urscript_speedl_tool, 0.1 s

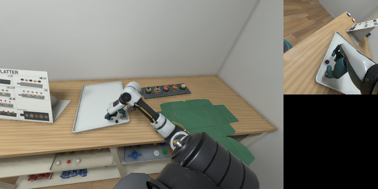R -134 551 389, 0 100 -1, -97 0 -24, 23, tips 16 20 107, 17 73 108, 7 43 74, -10 40 66, -21 39 59. Base. Head -46 40. Camera 586, 2 67 74, 100 -3 0

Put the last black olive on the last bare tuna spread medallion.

speedl(in_tool([-0.002, 0.008, 0.044, 0.00, 0.00, 0.00]), a=5)
rq_move(197)
set_thumb([0.009, 0.029, 0.005])
set_index([0.010, -0.033, 0.008])
set_middle([0.000, 0.000, 0.000])
set_ring([0.000, 0.000, 0.000])
set_little([0.000, 0.000, 0.000])
set_base([0.000, 0.000, 0.00])
set_head([0.00, 0.00])
